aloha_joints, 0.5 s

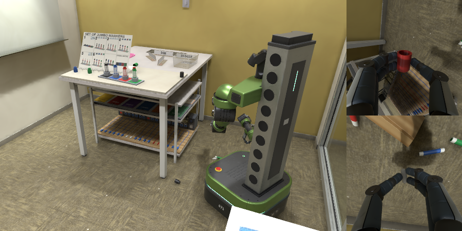R joints 30 -3 101 -40 -102 -88, 352 -456 162, 0 0 -100, 63 78 0, 6, tips 0 -12 146, 12 11 147, -12 11 147. L joints -44 43 65 1 -108 1, 590 -277 360, 46 -45 -77, -57 52 -64, 25, tips 0 21 145, 12 -21 146, -12 -21 146. Torso joints 10. Base. Camera -855 1327 1437, 70 -55 -45, -61 -79 2
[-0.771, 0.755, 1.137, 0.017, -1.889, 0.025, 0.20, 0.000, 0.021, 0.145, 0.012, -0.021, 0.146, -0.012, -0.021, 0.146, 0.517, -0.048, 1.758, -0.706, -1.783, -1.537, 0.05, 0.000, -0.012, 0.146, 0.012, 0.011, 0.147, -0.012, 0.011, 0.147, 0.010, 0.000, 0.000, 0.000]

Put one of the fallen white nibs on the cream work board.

[-0.790, 0.972, 1.072, -0.104, -1.881, -0.152, 0.08, 0.000, 0.011, 0.142, 0.012, -0.014, 0.144, -0.012, -0.013, 0.144, 0.517, -0.049, 1.760, -0.706, -1.783, -1.537, 0.00, 0.000, -0.005, 0.143, 0.012, 0.006, 0.145, -0.012, 0.006, 0.145, 0.010, 0.000, 0.000, 0.000]
